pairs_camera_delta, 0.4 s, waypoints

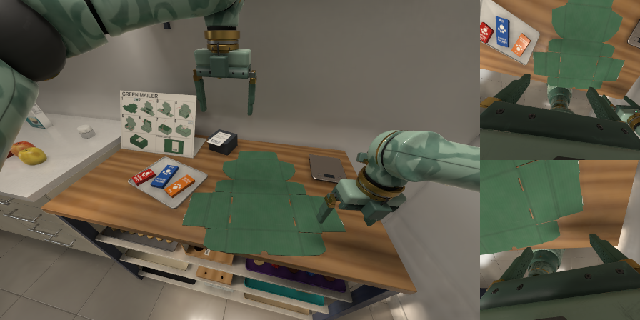R 264 147 401, -3 75 66, 100 5 -2, 110. L -34 -132 402, 0 78 63, 98 11 -14, 110. Base. Head 11 39. Camera 505, 0 -78 -63

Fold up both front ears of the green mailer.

R: position x=+1 y=+5 z=-4 rotation rx=-2.1 ry=+1.0 rz=-0.1 | L: position x=+0 y=+0 z=+0 | head pan=-0.2 tilt=+0.0
